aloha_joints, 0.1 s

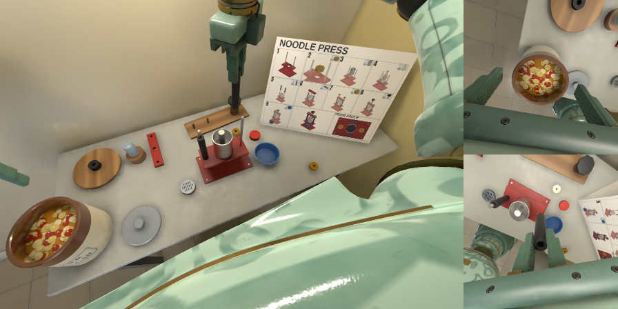R joints 105 45 -83 111 -123 124 -12, 435 -190 328, 1 0 -100, 60 -80 0, 18. L joints 58 61 -39 115 139 -147 103, 421 343 253, 0 1 -100, 0 -100 -1, 110. Torso joints 345. Base. Head -26 60. Camera 123 -29 584, 45 -22 -87, -43 -90 0
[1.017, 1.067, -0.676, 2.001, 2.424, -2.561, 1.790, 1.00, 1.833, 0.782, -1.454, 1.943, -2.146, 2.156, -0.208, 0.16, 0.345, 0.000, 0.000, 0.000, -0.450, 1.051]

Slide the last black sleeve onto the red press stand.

[1.018, 1.067, -0.677, 2.001, 2.424, -2.562, 1.790, 1.00, 1.877, 0.835, -1.409, 2.039, -2.109, 2.237, -0.083, 0.00, 0.345, 0.000, 0.000, 0.000, -0.449, 1.051]
